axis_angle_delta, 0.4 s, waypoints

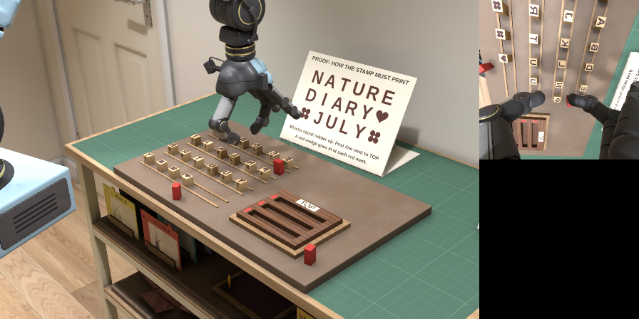R 610 -171 105, 3 -1 -100, 98 -22 3, 38, tips 0 -36 160, 30 125 157, 0 25 160, -30 125 157. Camera -443 -854 695, 74 49 -46, 53 -84 -5

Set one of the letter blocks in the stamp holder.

position: 0.0 -0.6 -4.7; rotation: -0.12 0.00 -0.99 4.0; gripper: 3.4; thumb: 0.0 -0.1 0.0; index: 0.0 0.0 0.0; middle: 0.0 -0.1 -0.1; ring: 0.0 0.0 0.0
